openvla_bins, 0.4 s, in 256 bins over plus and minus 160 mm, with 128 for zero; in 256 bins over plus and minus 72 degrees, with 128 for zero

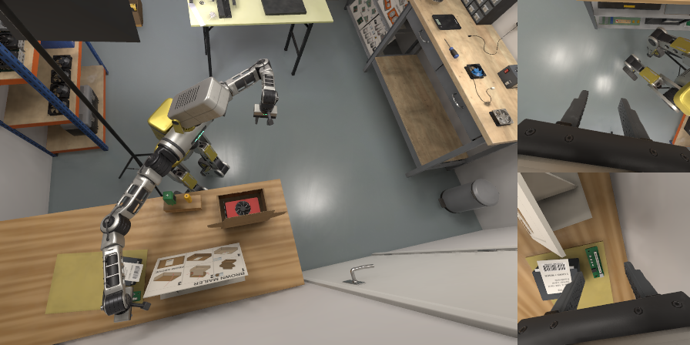R -521 536 983, -23 49 84, 14 87 -47, 65. L 19 -264 1271, -13 34 93, -99 -5 -12, 50. Base. Camera 1377, 13 -34 -93

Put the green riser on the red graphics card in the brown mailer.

76 152 186 136 117 142 152 128 128 128 128 128 128 116 128 128 128
